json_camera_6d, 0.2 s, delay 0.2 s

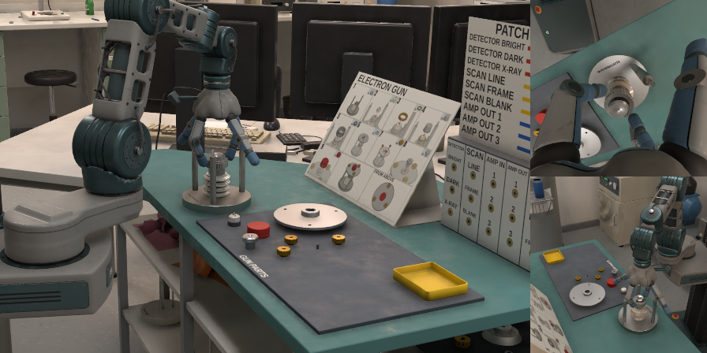R -111 -46 1910, -2 96 29, 71 -19 68, 59, tips 0 -39 158, 124 0 138, 0 39 158, -124 0 138. Base. Camera 625, 2 -96 -29
{"arm": {"position": [-0.111, -0.046, 1.910], "rotation": [-0.703, -0.215, 0.678, 0.711, -0.189, 0.677], "gripper": 0.059, "thumb": [0.000, -0.039, 0.158], "index": [0.124, 0.000, 0.138], "middle": [0.000, 0.039, 0.158], "ring": [-0.124, 0.000, 0.138]}, "base": [0.000, 0.000, 0.000]}

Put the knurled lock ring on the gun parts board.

{"arm": {"position": [-0.111, -0.041, 1.911], "rotation": [-0.681, -0.226, 0.696, 0.732, -0.187, 0.655], "gripper": 0.059, "thumb": [0.000, -0.038, 0.157], "index": [0.125, 0.000, 0.138], "middle": [0.000, 0.039, 0.158], "ring": [-0.124, 0.000, 0.139]}, "base": [0.000, 0.000, 0.000]}
